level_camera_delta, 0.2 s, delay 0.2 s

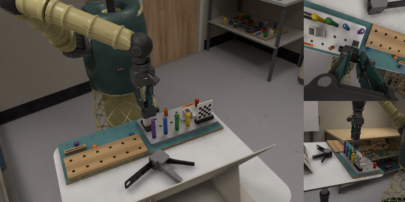R -64 630 870, -1 100 0, -92 0 -39, 22. Camera 785, -3 59 81, 100 6 0

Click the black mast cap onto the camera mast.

R500505501500501499487
